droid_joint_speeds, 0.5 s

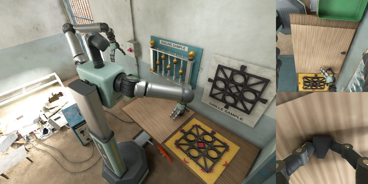R joints 66 59 -95 83 -63 -9 -42, 493 -420 27, 0 0 -100, -90 43 0, 23, tips 0 -21 145, 23 100 132, 0 19 147, -23 102 129. L joints -17 135 40 119 -63 45 -33, 444 245 488, 5 -17 -98, 98 -17 8, 126, tips 0 76 145, 23 -74 147, 0 -74 147, -23 -74 147. Torso joints 840. Base. Camera -403 -732 1058, 57 53 -63, 61 -78 -10

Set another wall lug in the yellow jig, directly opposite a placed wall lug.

[0.03, 0.04, 0.02, 0.06, -0.05, 0.00, 0.03, 0.96, 0.000, 0.004, 0.000, 0.000, -0.027, 0.019, 0.000, -0.003, -0.001, 0.000, -0.022, 0.016, 0.00, 0.00, 0.00, 0.00, 0.00, 0.00, 0.00, 0.00, 0.000, 0.000, 0.000, 0.000, 0.000, 0.000, 0.000, 0.000, 0.000, 0.000, 0.000, 0.000, 0.000, 0.000, 0.000, 0.000]
